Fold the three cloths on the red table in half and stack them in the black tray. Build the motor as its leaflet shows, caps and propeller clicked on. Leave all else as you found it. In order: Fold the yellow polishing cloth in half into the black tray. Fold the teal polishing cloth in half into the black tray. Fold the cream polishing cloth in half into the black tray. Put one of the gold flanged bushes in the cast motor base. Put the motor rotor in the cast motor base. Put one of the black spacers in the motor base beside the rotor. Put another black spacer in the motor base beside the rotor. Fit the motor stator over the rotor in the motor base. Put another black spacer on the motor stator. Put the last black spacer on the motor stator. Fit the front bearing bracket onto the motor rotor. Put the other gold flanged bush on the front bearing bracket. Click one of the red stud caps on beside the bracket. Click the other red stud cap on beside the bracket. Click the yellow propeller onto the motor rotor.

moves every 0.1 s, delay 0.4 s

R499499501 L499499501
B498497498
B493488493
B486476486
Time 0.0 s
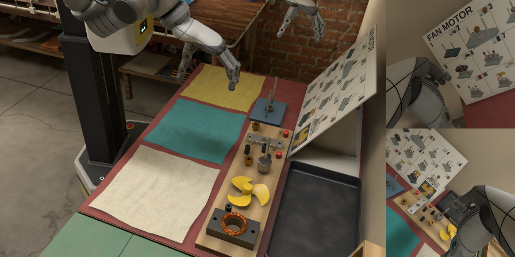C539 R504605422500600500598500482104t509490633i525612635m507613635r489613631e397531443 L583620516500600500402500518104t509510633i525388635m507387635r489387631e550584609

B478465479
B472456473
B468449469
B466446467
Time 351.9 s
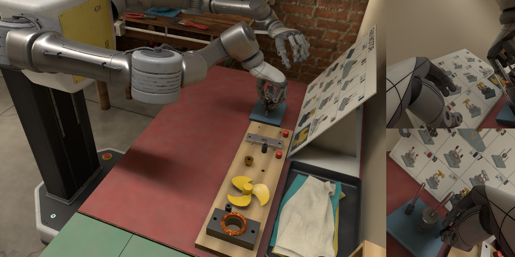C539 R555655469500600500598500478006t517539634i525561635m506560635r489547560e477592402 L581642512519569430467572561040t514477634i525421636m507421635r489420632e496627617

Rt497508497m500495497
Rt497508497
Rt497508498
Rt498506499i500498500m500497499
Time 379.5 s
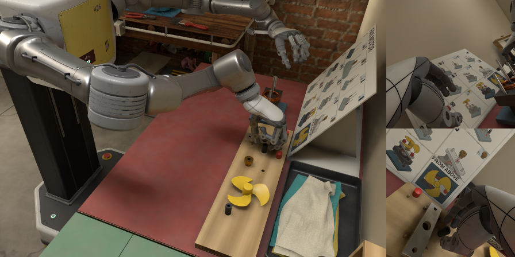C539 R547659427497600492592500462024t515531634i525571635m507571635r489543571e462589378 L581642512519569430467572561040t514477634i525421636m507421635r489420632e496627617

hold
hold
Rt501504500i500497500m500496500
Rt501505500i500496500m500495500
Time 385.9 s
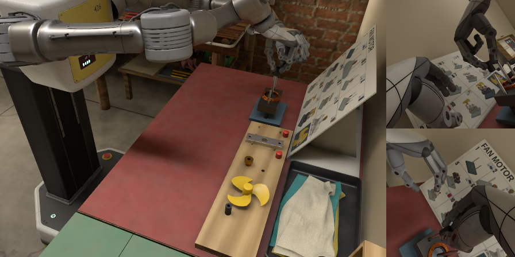C539 R563634489501600491600500509007t517538634i526561635m507561635r489545563e481577419 L581642512519569430467572561040t514477634i525421636m507421635r489420632e496627617

R498502498502500498500t498505499
R499502499t498505499
R499502499t498505499
R499502500t498506498
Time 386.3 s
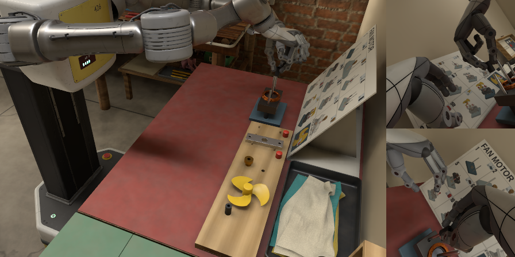C539 R563634489501600491600499509006t517539634i526561635m507561635r489545563e481578419 L581642512519569430467572561040t514477634i525421636m507421635r489420632e496627617

R498502499t498506498
R498502499t498505498
R498503499t497505498
R499504499t498505498
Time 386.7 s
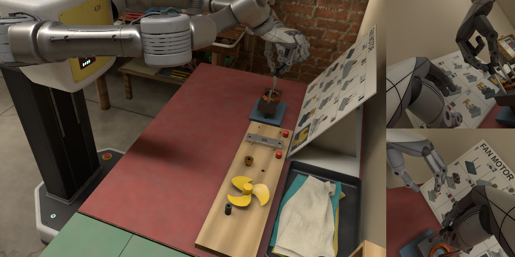C539 R563636488504600493600497509007t517538634i526561635m507561635r489545563e481579417 L581642512519569430467572561040t514477634i525421636m507421635r489420632e496627617

Rt498505499
Rt498505499
R498499500t498505499
Rt498506498
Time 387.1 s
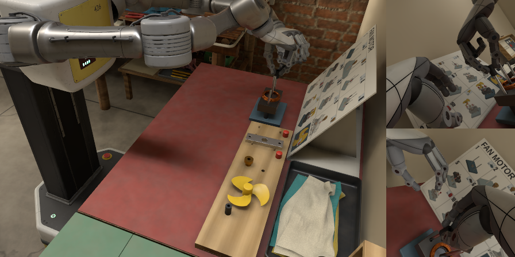C539 R563637488504600493600497509006t517539634i526561635m507561635r489545563e481580417 L581642512519569430467572561040t514477634i525421636m507421635r489420632e496627617

Rt498506498
R499501500t498506498
R499504500t498505499
R499508500t498505499e501504503
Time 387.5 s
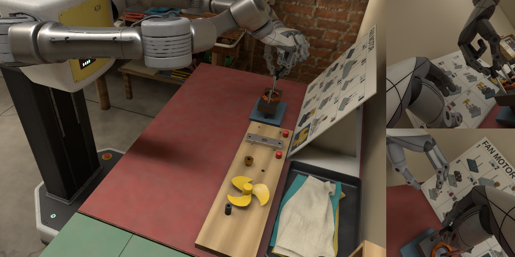C539 R563638488504600493600497509007t517538634i526561635m507561635r489545563e481581417 L581642512519569430467572561040t514477634i525421636m507421635r489420632e496627617

R498510499t498505499
R498510500t498506498
R499511500t498506498
R499511500t498506498
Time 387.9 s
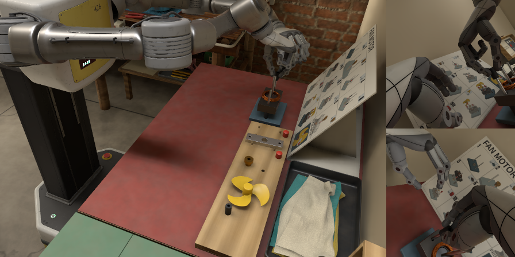C539 R563639488504600493600497509006t517539634i526561635m507561635r489545563e482581417 L581642512519569430467572561040t514477634i525421636m507421635r489420632e496627617

R498511499t498505498
R498509499t498505498
R499506499t498505498
Rt498505499
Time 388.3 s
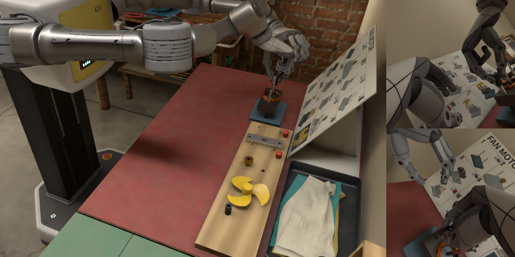C539 R563644488504600493600497509006t517539634i526561635m507561635r489545563e482584418 L581642512519569430467572561040t514477634i525421636m507421635r489420632e496627617

R499500500t498505499
Rt498505499
Rt498506498
Rt498504499m500498499
